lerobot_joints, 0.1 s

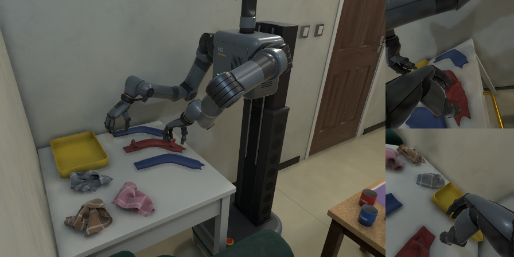R joints 9 24 -16 112 16 -76 18, 567 -217 886, 1 0 -100, 99 15 1, 44, tips 17 16 124, 26 76 124, 6 77 124, -15 77 121. L joints 80 33 -120 120 0 -42 96, 337 -106 828, 5 -5 -100, -50 87 -7, 49, tips 17 -14 124, 27 -79 125, 6 -80 125, -16 -80 121. Torso joints 685. Base. Camera 859 927 1477, -45 -77 -46, -86 51 0
{"right_j1.pos": 8.6, "right_j2.pos": 24.1, "right_j3.pos": -16.1, "right_j4.pos": 112.3, "right_j5.pos": 15.8, "right_j6.pos": -75.9, "right_j7.pos": 18.0, "right_grip.pos": 46, "right_thumb_x.pos": 16.9, "right_thumb_y.pos": 16.3, "right_thumb_z.pos": 123.8, "right_index_x.pos": 26.2, "right_index_y.pos": 76.5, "right_index_z.pos": 124.4, "right_middle_x.pos": 5.6, "right_middle_y.pos": 76.9, "right_middle_z.pos": 124.5, "right_ring_x.pos": -15.2, "right_ring_y.pos": 76.5, "right_ring_z.pos": 121.5, "left_j1.pos": 79.7, "left_j2.pos": 32.7, "left_j3.pos": -120.2, "left_j4.pos": 120.2, "left_j5.pos": -0.5, "left_j6.pos": -42.4, "left_j7.pos": 95.8, "left_grip.pos": 51, "left_thumb_x.pos": 17.0, "left_thumb_y.pos": -13.9, "left_thumb_z.pos": 123.9, "left_index_x.pos": 26.5, "left_index_y.pos": -79.5, "left_index_z.pos": 124.6, "left_middle_x.pos": 5.6, "left_middle_y.pos": -80.0, "left_middle_z.pos": 124.8, "left_ring_x.pos": -15.5, "left_ring_y.pos": -79.9, "left_ring_z.pos": 121.0, "t1.pos": 685.2, "forward.pos": 0.0, "left.pos": 0.0, "turn_left.pos": 0.0}

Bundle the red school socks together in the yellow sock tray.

{"right_j1.pos": 8.6, "right_j2.pos": 24.0, "right_j3.pos": -16.1, "right_j4.pos": 112.2, "right_j5.pos": 15.7, "right_j6.pos": -75.8, "right_j7.pos": 18.0, "right_grip.pos": 46, "right_thumb_x.pos": 16.7, "right_thumb_y.pos": 15.7, "right_thumb_z.pos": 123.2, "right_index_x.pos": 26.1, "right_index_y.pos": 76.4, "right_index_z.pos": 124.4, "right_middle_x.pos": 5.6, "right_middle_y.pos": 77.6, "right_middle_z.pos": 124.3, "right_ring_x.pos": -15.4, "right_ring_y.pos": 76.6, "right_ring_z.pos": 121.4, "left_j1.pos": 78.2, "left_j2.pos": 31.9, "left_j3.pos": -120.1, "left_j4.pos": 118.5, "left_j5.pos": -1.1, "left_j6.pos": -41.9, "left_j7.pos": 95.6, "left_grip.pos": 52, "left_thumb_x.pos": 17.1, "left_thumb_y.pos": -13.6, "left_thumb_z.pos": 123.9, "left_index_x.pos": 26.3, "left_index_y.pos": -79.7, "left_index_z.pos": 124.6, "left_middle_x.pos": 5.6, "left_middle_y.pos": -80.1, "left_middle_z.pos": 124.8, "left_ring_x.pos": -15.2, "left_ring_y.pos": -79.7, "left_ring_z.pos": 121.1, "t1.pos": 686.2, "forward.pos": 0.0, "left.pos": 0.0, "turn_left.pos": 0.0}
